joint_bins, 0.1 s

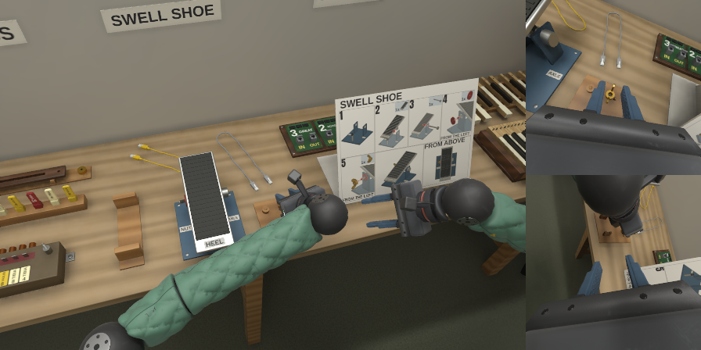R joints 67 56 -46 127 -102 72 -34, 706 -174 166, 52 54 -67, 80 -3 60, 43. L joints 82 23 -78 105 -147 96 81, 869 -33 79, 78 13 -61, 16 -99 0, 29. Torso joints 482. Base. Camera 317 224 881, 61 -21 -77, -31 -95 2

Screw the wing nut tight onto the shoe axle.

128 128 128 128 128 128 128 100 127 128 127 128 127 127 129 68 128 128 128 128
